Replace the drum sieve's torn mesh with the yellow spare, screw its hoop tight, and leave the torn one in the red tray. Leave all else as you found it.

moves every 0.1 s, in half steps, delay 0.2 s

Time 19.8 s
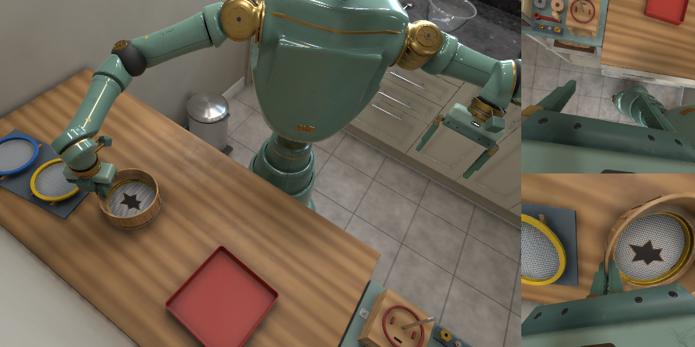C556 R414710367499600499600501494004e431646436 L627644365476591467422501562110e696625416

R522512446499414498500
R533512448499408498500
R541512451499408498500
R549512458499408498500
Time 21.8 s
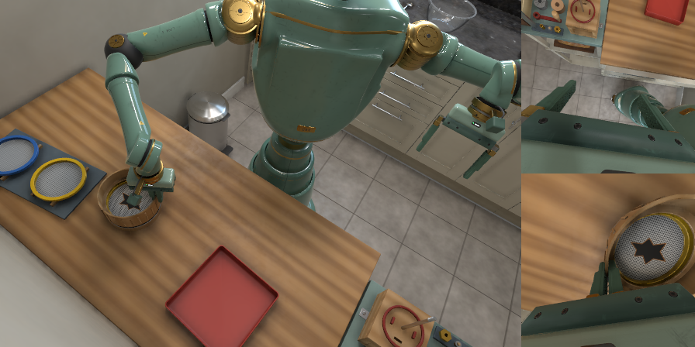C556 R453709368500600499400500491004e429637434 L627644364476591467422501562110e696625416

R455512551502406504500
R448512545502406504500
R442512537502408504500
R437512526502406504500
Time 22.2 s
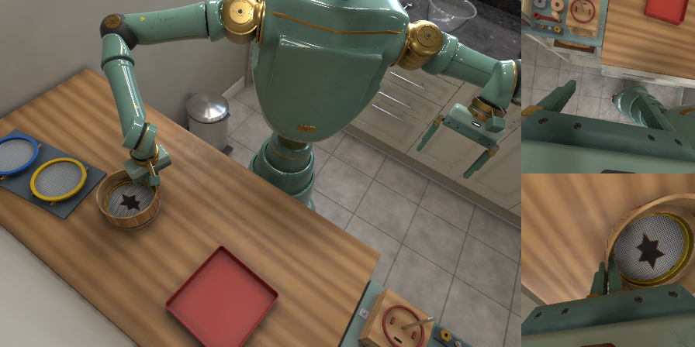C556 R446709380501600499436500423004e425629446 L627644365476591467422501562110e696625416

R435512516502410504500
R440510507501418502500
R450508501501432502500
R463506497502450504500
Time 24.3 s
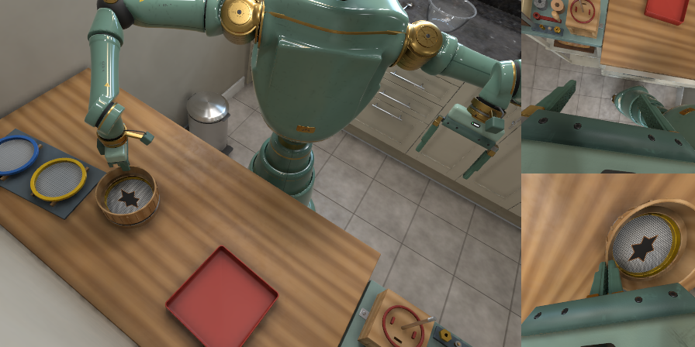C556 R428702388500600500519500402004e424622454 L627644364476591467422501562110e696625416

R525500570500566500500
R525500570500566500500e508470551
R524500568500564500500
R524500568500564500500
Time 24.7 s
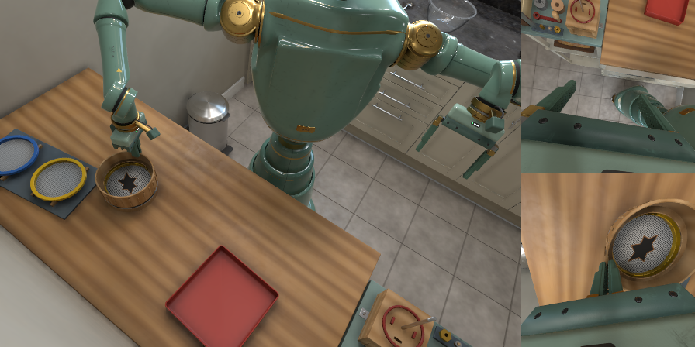C556 R435702404500600500467499406004e426613467 L627644364476591467422501562110e696625416

R524502568499566498500
R522510569499566498500
R520524563501558497500
R517552552503544497500
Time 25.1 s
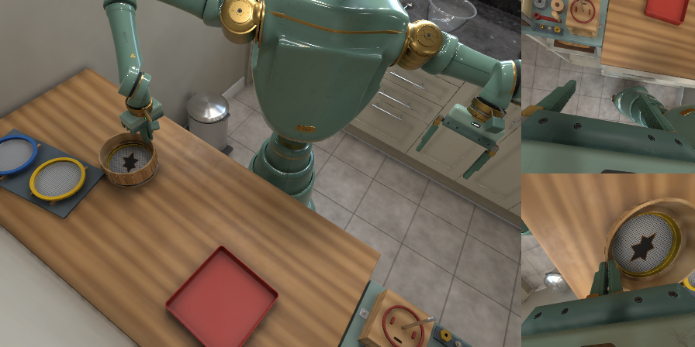C556 R439702416499600499431499428004e428608475 L627644364476591467422501562110e696625417

R510582537504530498500
R502584519e486536469
R494574507505504496500e486538469
R489554500
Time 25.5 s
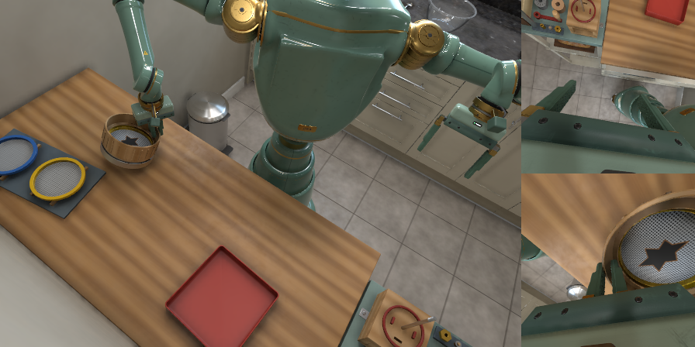C556 R444709425498600498413497451016e429607479 L628644365475591467422501562110e696625417

R495504498501500497500 L492498497
hold
R498510501503500497500 L496498500
hold
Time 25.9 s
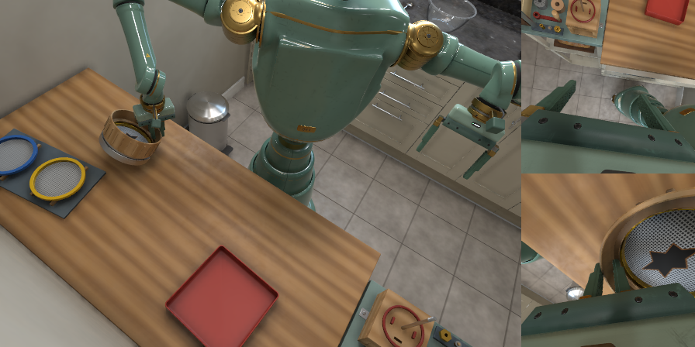C556 R443709425497600496413495452017e429608479 L627644364476591467422501562110e696626416

hold
R499512503
R499510503
R501508502
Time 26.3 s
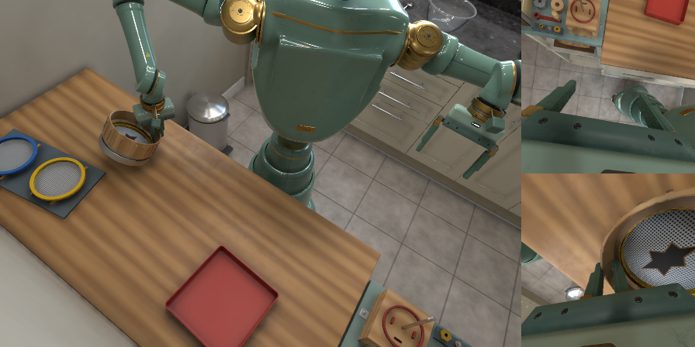C556 R443709425496600496413495452017e429607479 L627644364476591467422501562110e696625417

R501508502
R502506504
R502506504
R503506503
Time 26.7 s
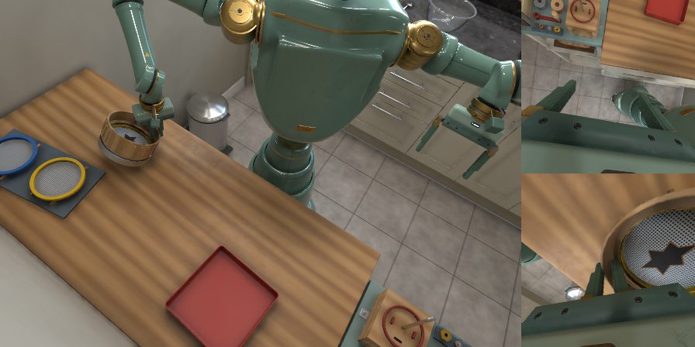C556 R443709424496600496413495452015e429607479 L627644364476591467422501562110e696625417

R503504503
hold
R502506504
hold
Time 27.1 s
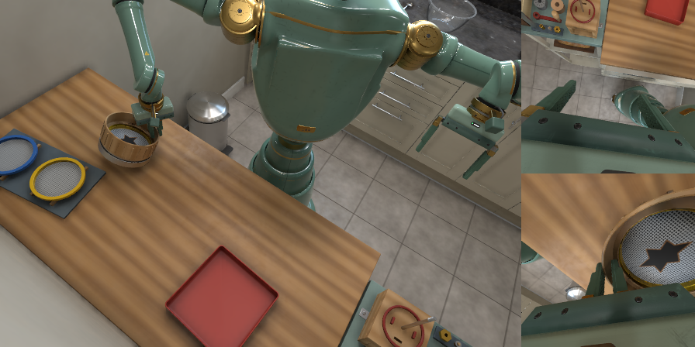C556 R443708424496600496413495452013e430607479 L627644364476591467422501562110e696625417

R503508503
R503508501504500494500
R500506500
R499504498506500493500
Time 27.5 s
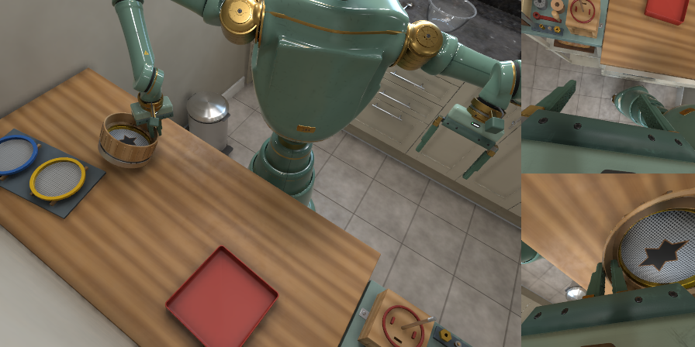C556 R442707424496600496413495452012e430606480 L627644364476591467422501562110e696625417

R498504496
R498508496505500491500
R498510496505498491500
R495508494506498493500
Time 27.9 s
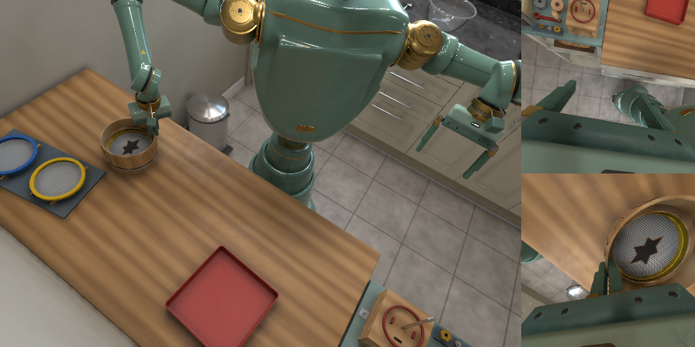C556 R441706423498600498412498452004e430606479 L627644364476591467422501562110e696625417

R495508494
R494508492501500497500
R494506492
R492506493501498497500
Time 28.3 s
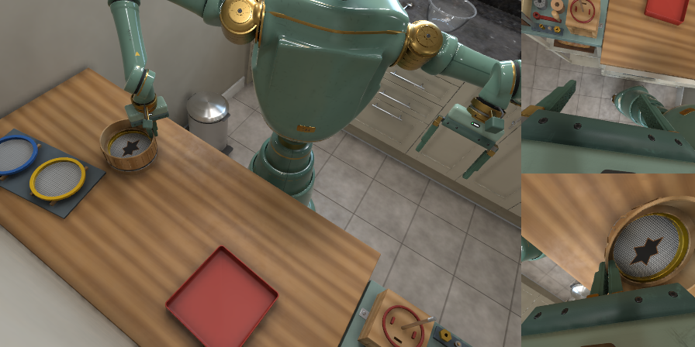C556 R441706422501600500412501452004e429607478 L627644364476591467422501562110e696625417

hold
hold
R500500500500500500500
hold
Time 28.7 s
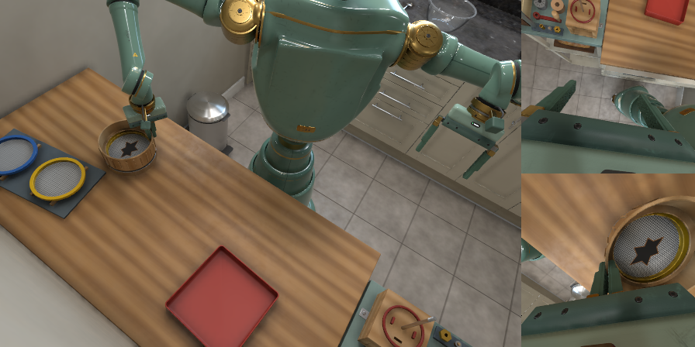C556 R440706421502600501412502452004e429607478 L627644364476591467422501562110e696625417

hold
hold
R500500500500500500524
hold
hold
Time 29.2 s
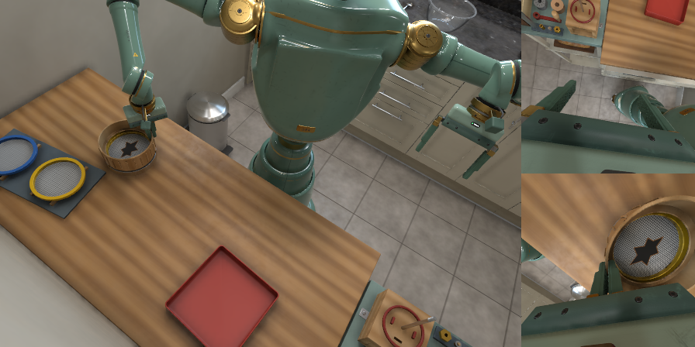C556 R440706421502600501412502452004e429607478 L627644364476591467422501562110e696625417

hold
hold
R504500494502508499500
R509502487502524499500
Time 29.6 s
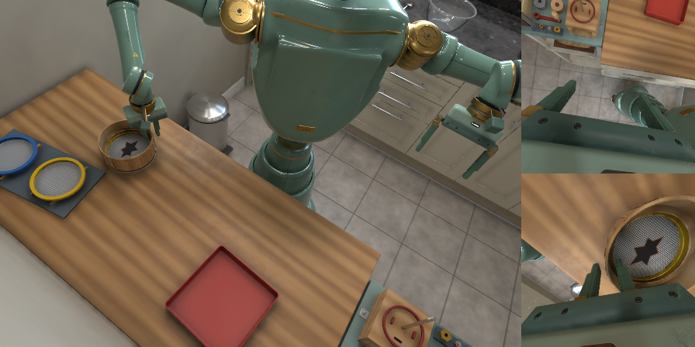C556 R440706421502600501412502452028e429607478 L627644364476591467422501562110e696625417

R515504469502550499500
R515506450500578500500
R508508444501586502500
R501510449501576502500
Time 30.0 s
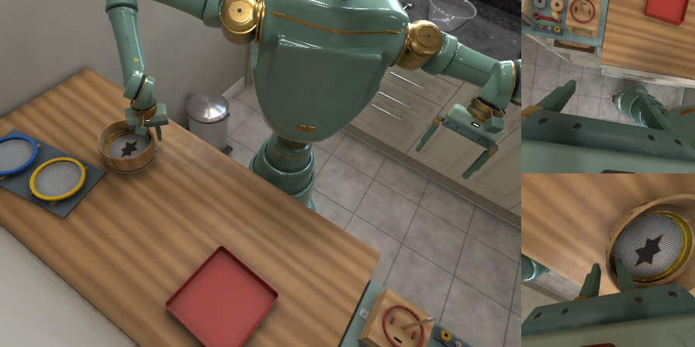C556 R442707417502600502402503478028e428610475 L627644364476591467422502562110e696625417

R498510461500560500500
R495506474500540500472
R496504486500520500500
hold
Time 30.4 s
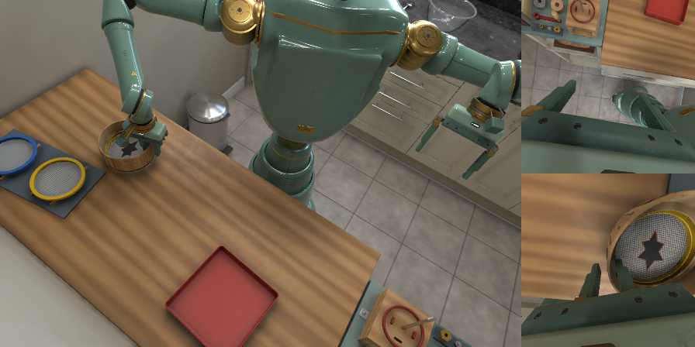C556 R442709407503600502404502529025e425616466 L627644364476591467422501562110e696625417

hold
R503502501500500500500
R502506499500502500500
R500510496499506498500
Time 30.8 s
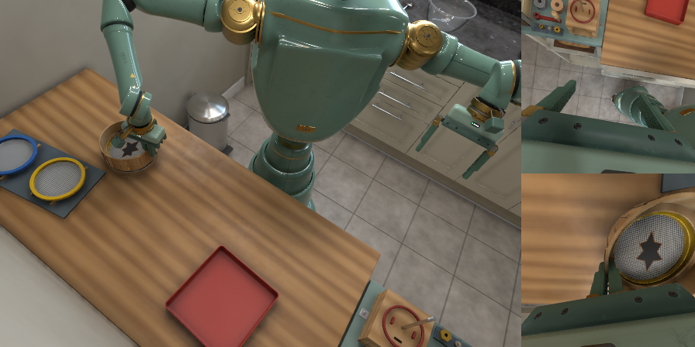C556 R441709406502600502406501535004e425617465 L627644364476591467422501562110e696625417

R496512491499516498500
R493514484500526500500
R487516477500538500500
R483514472500550500500
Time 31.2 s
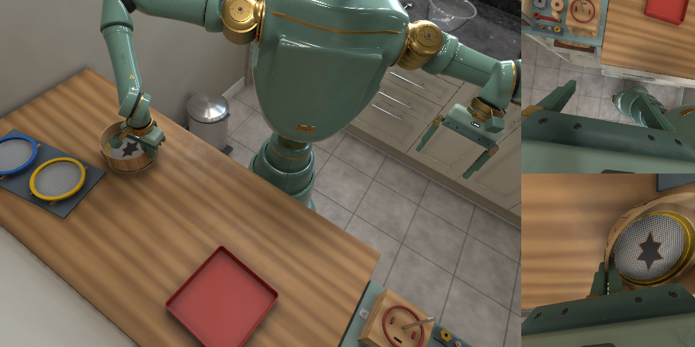C556 R441709404502600502410501544004e425618464 L627644365476591467422501562110e696625417

R480514474500552500500
R479512479500546500500
R484512483500536500500
R488510488500526500500
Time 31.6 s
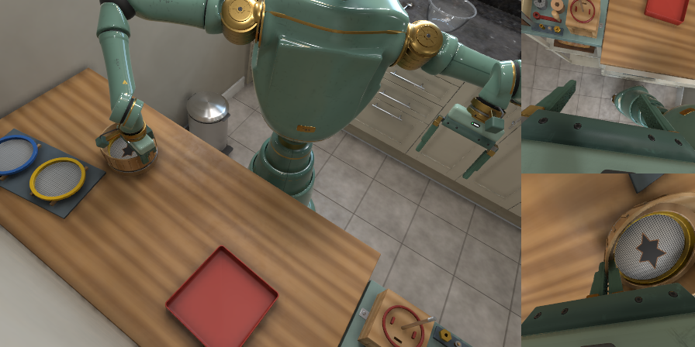C556 R437709399502600502431500573004e424620460 L627644364476591467422501562110e696625417

R493506494499514498500
R497500497
R499492498500500500500
R500484500
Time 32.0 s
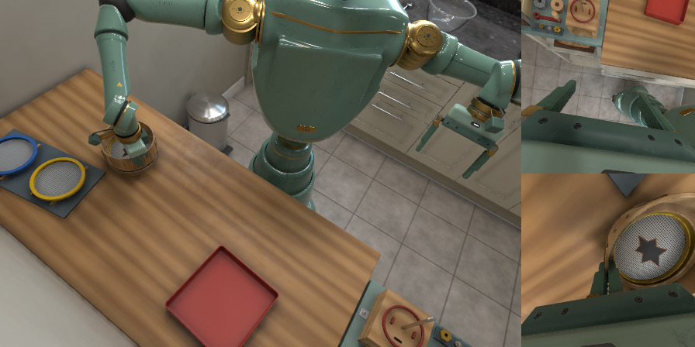C556 R434709397502600501445500583004e424621459 L627644364476591467422501562110e696625417

R499480503
R501484502
R501488502
hold
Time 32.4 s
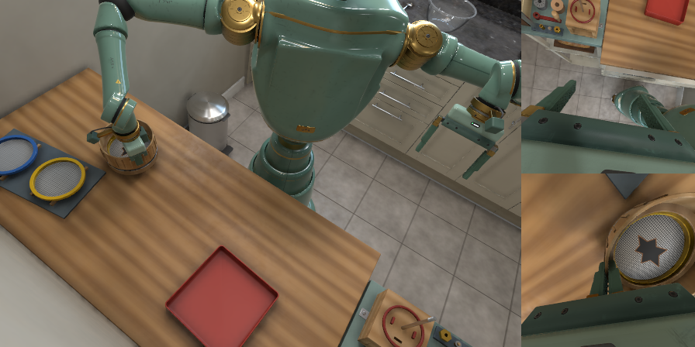C556 R434707396503600501445501583004e424620460 L627644364476591467422502562110e696625417

hold
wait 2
R502496499503498501500
R507496497503492501500
R516496491501484502500
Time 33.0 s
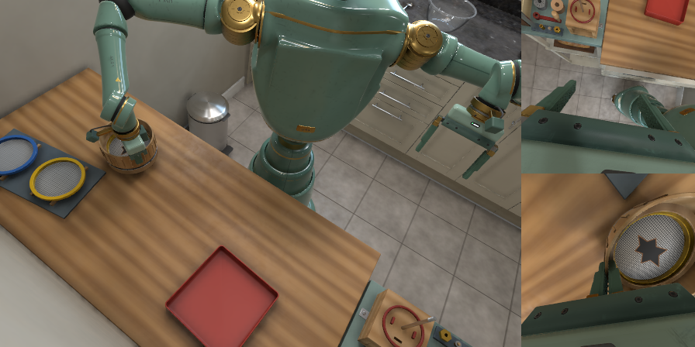C556 R434706396503600501444500583004e424620460 L627644364476591467422502562110e696625417

R529496481501470502500
R542494472501458502500
R547492468499452503500
R547492468499450503500
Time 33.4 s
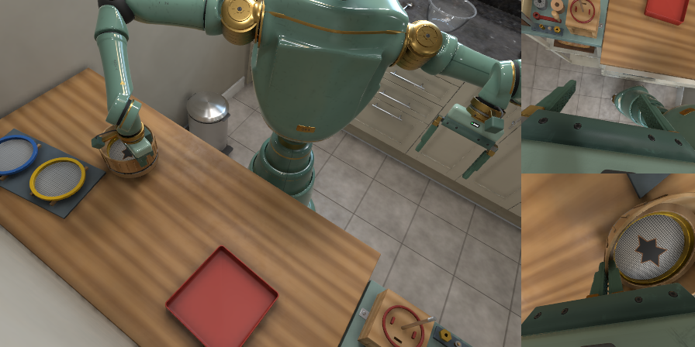C556 R439705393502600502431500572004e424621458 L627644364476591467422502562110e696625417

R542494468500450500500
R534496467500450500500
R525496467499448503500
R518496468499446503500e503504468
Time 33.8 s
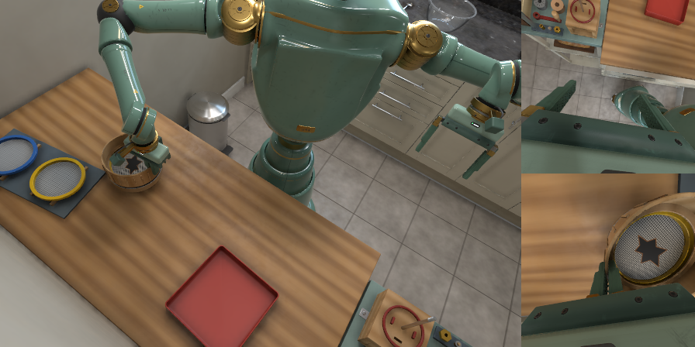C556 R448705386501600501409500541004e424625450 L627644364476591467422502562110e696625417

R512496468501448502500e504504470
R506494469501448502500
R503498472501448502500
R498500472499452503500
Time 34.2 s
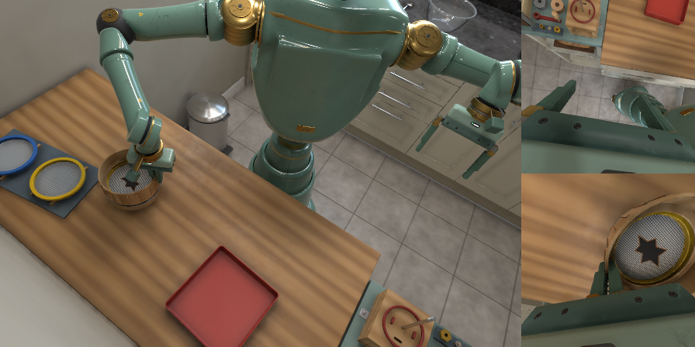C556 R451704379500600501400500502004e425628443 L627644364476591467422502562110e696625417

R499510478499464503500
R498520486501476502500
R499522494501488502500
R499516498
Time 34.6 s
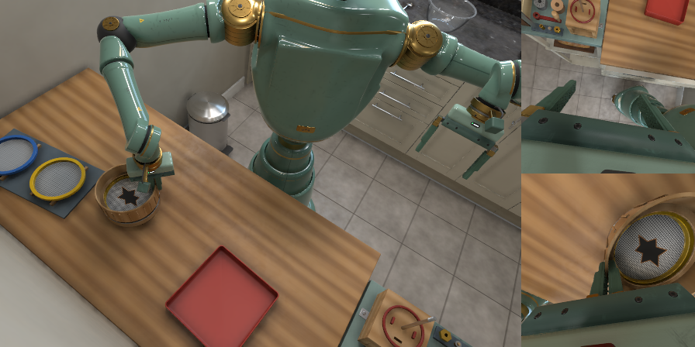C556 R451706373500600500405500470004e427629438 L627644364476591467422502562110e696625416

hold
hold
R501498502498500501500
hold
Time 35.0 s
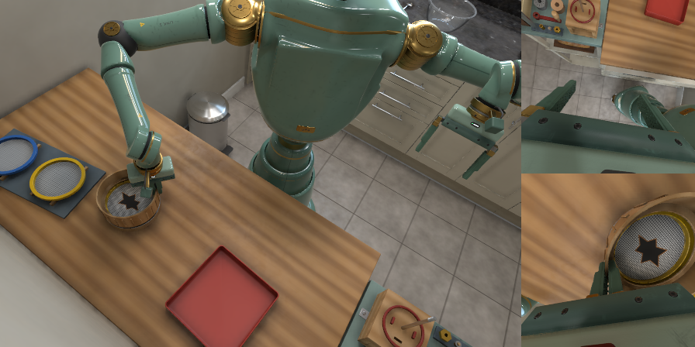C556 R451710372500600501406500467004e427631436 L627644364476591467422501562110e696625416

hold
R498504501
R498508501498500501500
R499510503498496501500
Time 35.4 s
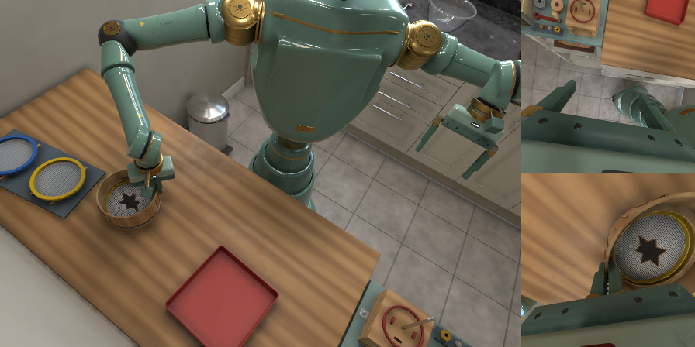C556 R451710373500600501406500467004e427631436 L627644364476591467422501562110e696625417

R498510505497492499500
R495510509497486499500
R493510514498480501500
R488510521500468500500
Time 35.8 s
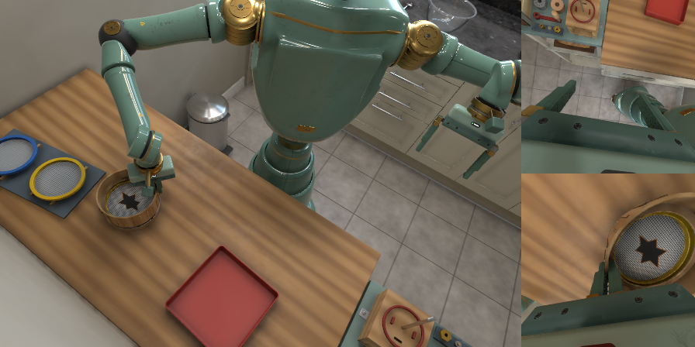C556 R451710373500600500408500461004e427631437 L627644364476591467422501562110e696625417

R482512528500456500500
R471512533501438502500
R460512538501424502500
R450512536501418502500
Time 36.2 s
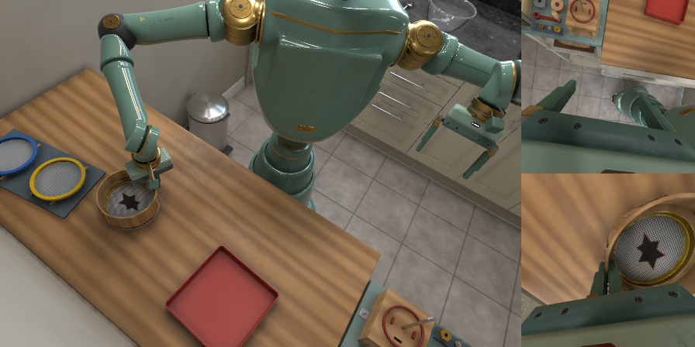C556 R448710378500600500426500433004e426629442 L627644364476591467422501562110e696625417

R446512531501416502500
R442512522501416502500
R440510514503418503500
R448508506503428503500
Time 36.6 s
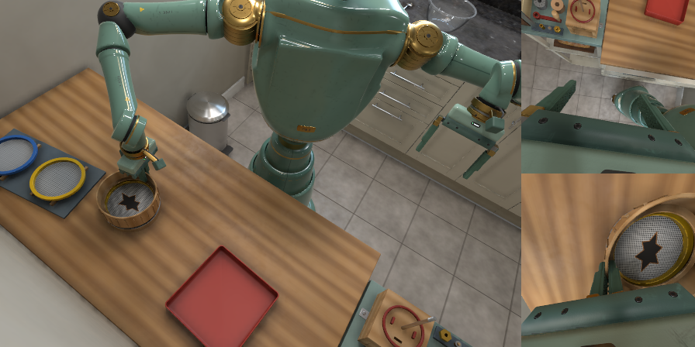C556 R438710385500600498479499402004e424626450 L627644365476591467422501562110e696625417

R454506501503438503500
R467504500503456503500
R478502499502472504500
R489496500502486504500
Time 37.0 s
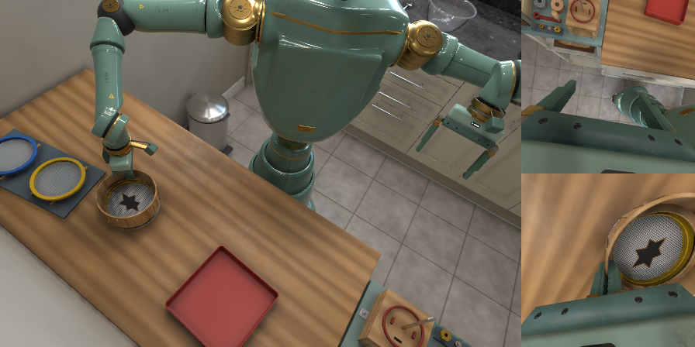C556 R429710385501600499521499402004e424625451 L627644364476591467422501562110e696626417

R495490502
R498480501
R500472500
R503470501
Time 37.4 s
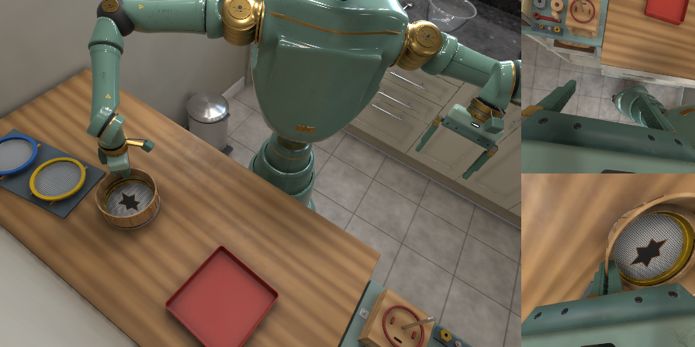C556 R427708385499600500530500405004e424625451 L627644364476591467422502562110e696626416

R501476502
R500486500
hold
R500500500499500498500
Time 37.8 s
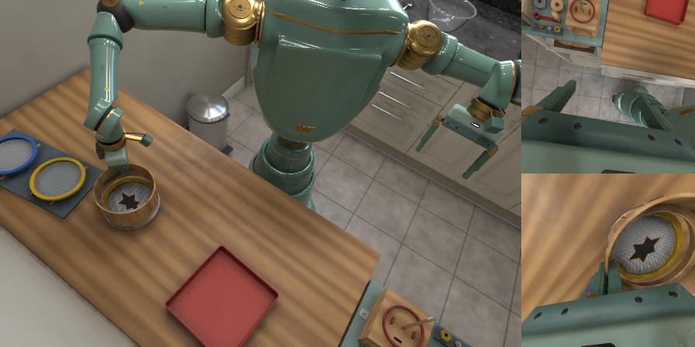C556 R427703385499600500530500405004e424624452 L627644364476591467422501562110e696625416

hold
hold
R505498511500510500500
R509498525500522500500
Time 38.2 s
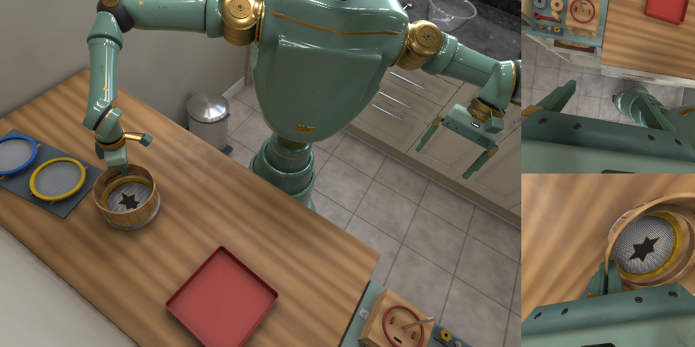C556 R427703385500600500530500405004e424624452 L627644364476591467422501562110e696625416

R514500542499540498500
R521500556499554498500
R523500566499560498500
R524502568500562500500e504482557
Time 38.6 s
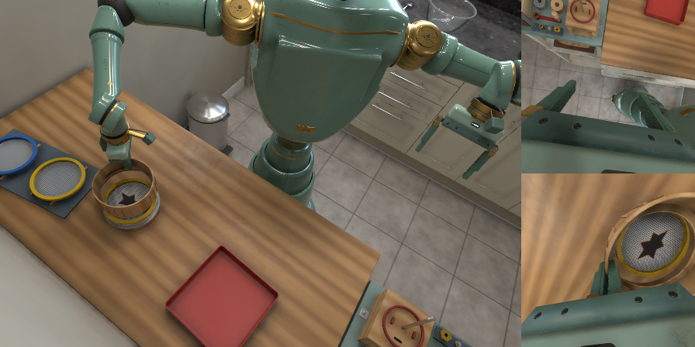C556 R430703391500600500508500400004e424622456 L627644364476591467422501562110e696625417

R524502568500566500500e507488560
R526502567500566500500
R525502570499566498500
R524502568499564498500
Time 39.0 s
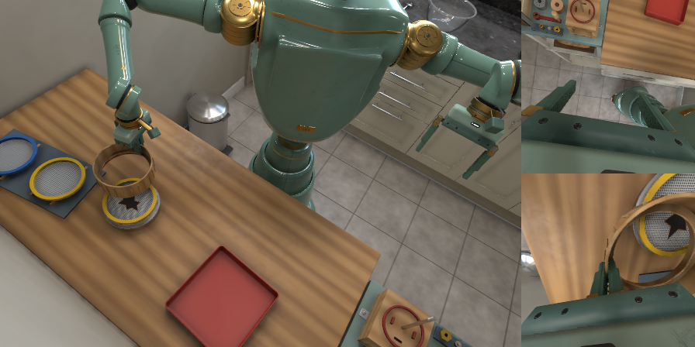C556 R435703406500600500460500408004e426618468 L627644364476591467422501562110e696625417

R523510566500562500500
R522522563500558500500
R517544547500544500500e506504519
R511562528500528500500e497518493
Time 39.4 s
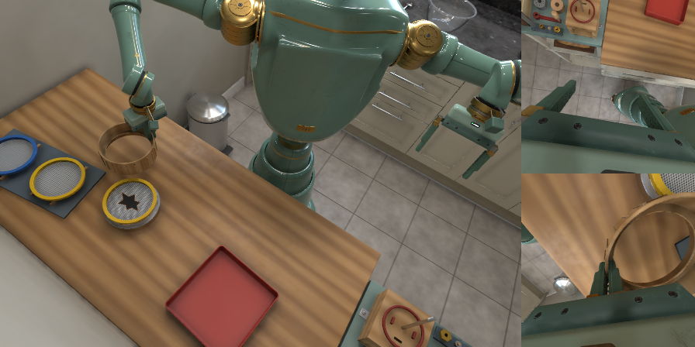C556 R441705420500600500423500436004e429614480 L627644364476591467422501562110e696625417

R503556512500514500500e493518484
R501538502
R500518500
hold
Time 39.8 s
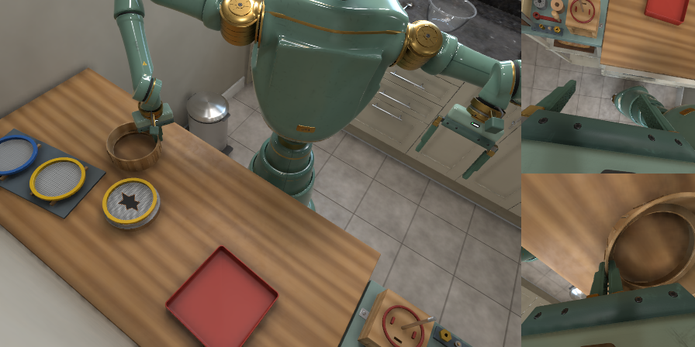C556 R443716425501600500412501452004e429616480 L627644364476591467422501562110e696625417

R501510502500500500500
hold
hold
R500500500
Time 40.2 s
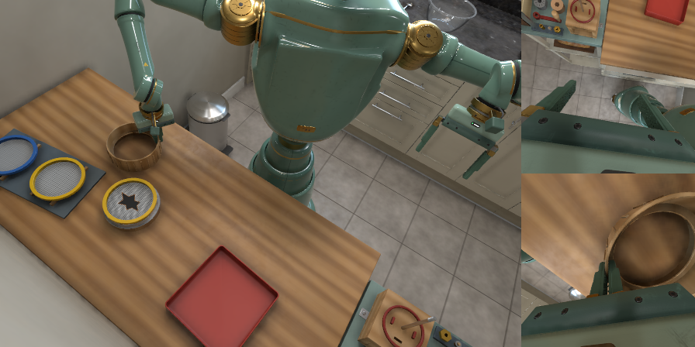C556 R443716425500600499412499452004e429617480 L627644364476591467422501562110e696625417

hold
hold
hold
R500498500500500500500
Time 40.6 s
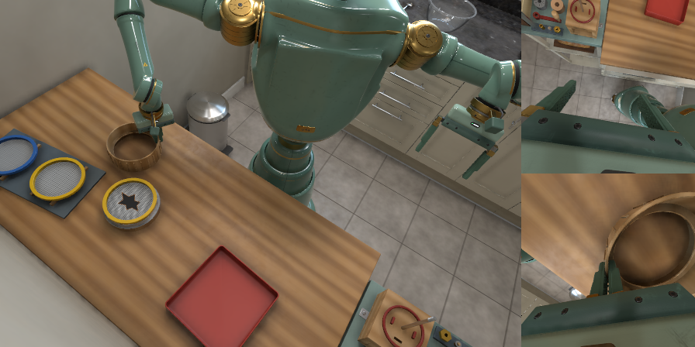C556 R443716425500600500412500453004e429617480 L627644364476591467422501562110e696625417

hold
hold
hold
R500498500498500501523
R500500500500500500500
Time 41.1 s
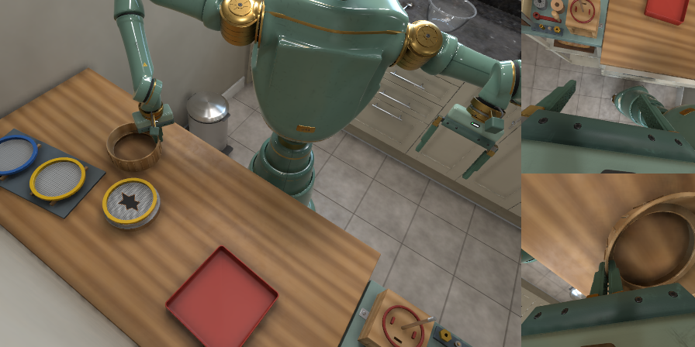C556 R443716425501600500412501453004e429617480 L627644364476591467422502562110e696625417

hold
R500492500
R501480502
R501456502
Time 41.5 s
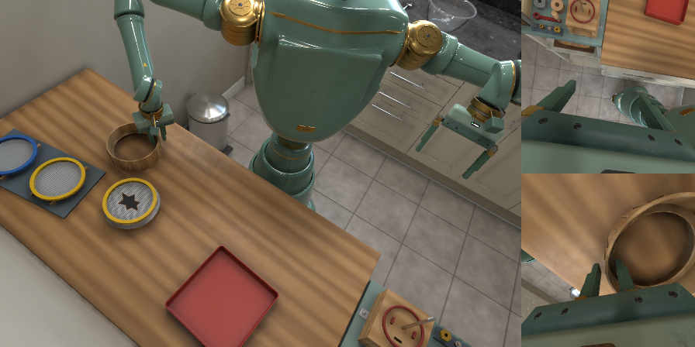C556 R443716425501600500412501453027e429617480 L627644364476591467422501562110e696625417

R500430500
R493436485496506500503
R484462464488518499500
R472484438481530497500e497522497
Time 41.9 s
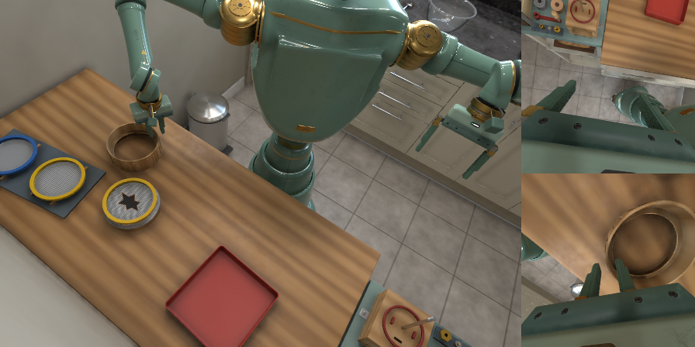C556 R443705425500600499412500453027e431613485 L627644364476591467422502562110e696625417

R462496416474538496500e491532484
R455500404471544498500e487530471
R453500405469544499500e488528468
R452500403467544500500
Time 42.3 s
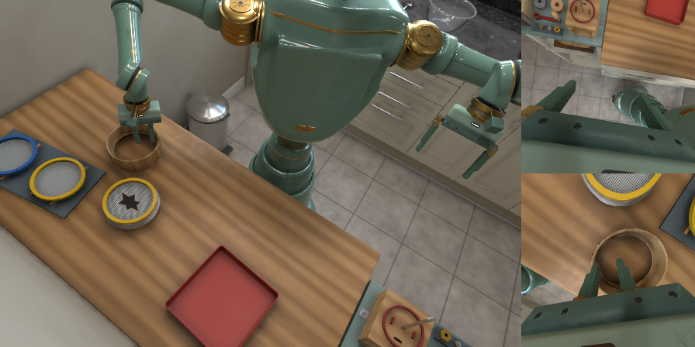C556 R436702410500599484403496475030e430617484 L627644364476591467422501562110e696625417

R452498403467546500500
R453498405469546499500
R453498409471542498500
R462496425475534498500
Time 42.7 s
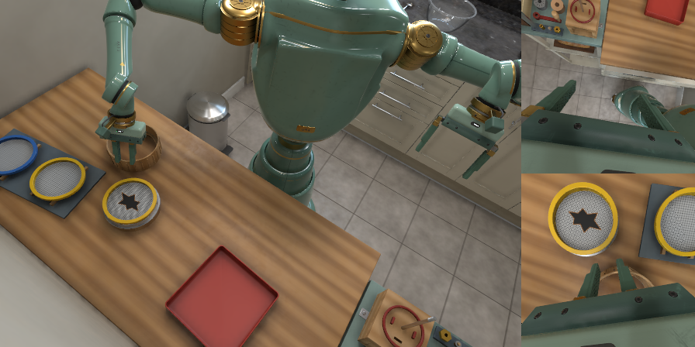C556 R424703387491592462401496515030e427622473 L627644364476591467422502562110e696626417

R473496449480524500500
R486498473489514500500
hold
R499500498498502501500
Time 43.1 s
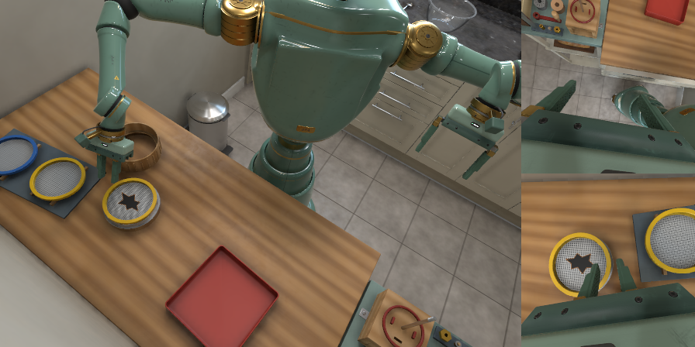C556 R418703375484587453405500533030e425623467 L627644364476591467422501562110e696626416

hold
hold
R500502500
R499512492
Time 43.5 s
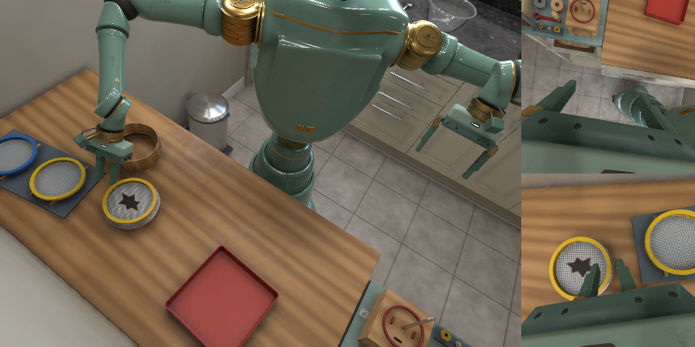C556 R418703375483586452406500534030e425623466 L627644364476591467422501562110e696626416

R499524483503500501500
R499536483
R500540489
R498532496500500500500
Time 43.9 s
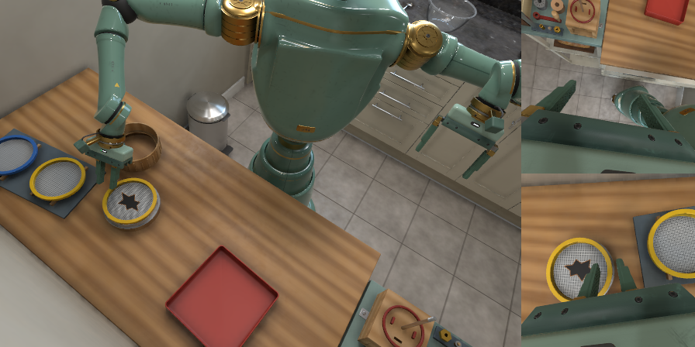C556 R418706372483587453406500534030e425624462 L627644364476591467422502562110e696626416

R500524500
hold
hold
R501500502
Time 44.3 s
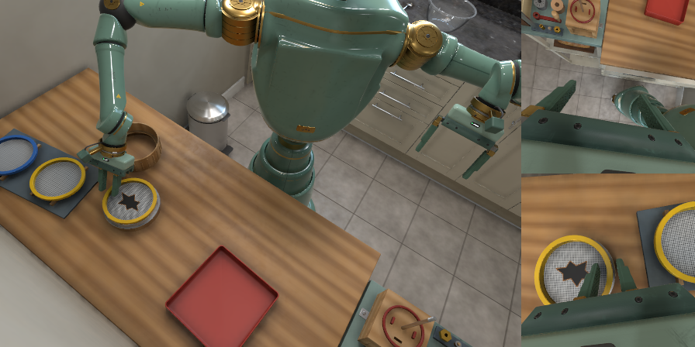C556 R418713372483587453406500534030e424624457 L627644364476591467422502562110e696626416

R501500502500500500470
hold
hold
hold
hold
